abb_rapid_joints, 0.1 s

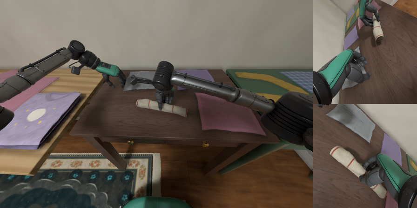R joints 90 23 -79 99 48 -92 76, 537 -13 831, -12 0 -99, 99 -8 -12, 18, tips 16 27 125, 21 61 126, 4 59 125, -12 55 122, -28 56 109. L joints 92 45 -72 61 113 -74 -74, 644 228 866, 15 0 -99, -14 99 -2, 29, tips 15 -25 124, 21 -69 126, 4 -69 125, -13 -69 122, -28 -72 109. Torso joints 153. Base. Head 3 32. Camera 182 -19 1197, 70 6 -71, 5 -100 -3
T_ROB_R: MoveAbsJ [89.9,22.5,-79.4,99.2,48.4,-92.1,76.3], vmax, fine, tool0;
T_ROB_R: g_MoveTo 18.0;
T_ROB_R: Set_thumb [15.7,26.9,124.8];
T_ROB_R: Set_index [21.5,60.5,125.6];
T_ROB_R: Set_middle [3.8,59.4,124.7];
T_ROB_R: Set_ring [-12.3,55.0,122.2];
T_ROB_R: Set_little [-27.9,55.6,109.0];
T_ROB_L: MoveAbsJ [92.3,45.1,-71.6,61.1,112.7,-74.1,-74.0], vmax, fine, tool0;
T_ROB_L: g_MoveTo 29.3;
T_ROB_L: Set_thumb [14.9,-24.6,124.4];
T_ROB_L: Set_index [21.2,-68.7,125.5];
T_ROB_L: Set_middle [3.8,-69.1,125.4];
T_ROB_L: Set_ring [-12.6,-69.3,122.1];
T_ROB_L: Set_little [-27.9,-71.6,109.1];
Set_torso [153.5];
Set_base [0.0,0.0,0.0];
Set_head [3.0,31.9];

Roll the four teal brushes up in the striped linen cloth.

T_ROB_R: MoveAbsJ [90.0,22.1,-78.9,98.3,50.2,-92.9,75.4], vmax, fine, tool0;
T_ROB_R: g_MoveTo 14.7;
T_ROB_R: Set_thumb [15.3,29.4,124.3];
T_ROB_R: Set_index [21.4,59.5,124.8];
T_ROB_R: Set_middle [3.8,59.6,124.2];
T_ROB_R: Set_ring [-12.1,53.6,121.7];
T_ROB_R: Set_little [-27.8,55.6,109.0];
T_ROB_L: MoveAbsJ [92.3,45.1,-71.6,61.2,112.8,-74.1,-74.0], vmax, fine, tool0;
T_ROB_L: g_MoveTo 29.5;
T_ROB_L: Set_thumb [15.0,-24.3,124.4];
T_ROB_L: Set_index [21.1,-69.3,125.5];
T_ROB_L: Set_middle [3.8,-69.2,125.4];
T_ROB_L: Set_ring [-12.6,-69.4,122.1];
T_ROB_L: Set_little [-27.8,-71.8,109.1];
Set_base [-0.1,0.2,0.0];
